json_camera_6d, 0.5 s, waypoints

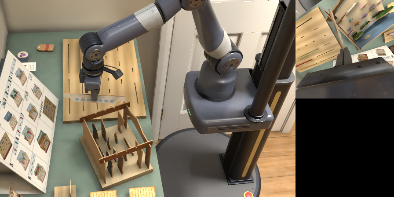R -181 -8 1443, -6 67 74, -2 74 -67, 2. Base. Camera 1283, 6 -67 -74
{"arm": {"position": [-0.181, -0.008, 1.443], "rotation": [0.998, 0.055, 0.034, -0.018, 0.744, -0.668], "gripper": 0.002}, "base": [0.000, 0.000, 0.000]}

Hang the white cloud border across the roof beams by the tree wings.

{"arm": {"position": [-0.156, 0.027, 1.387], "rotation": [0.750, 0.522, -0.405, -0.658, 0.529, -0.536], "gripper": 0.000}, "base": [0.000, 0.000, 0.000]}
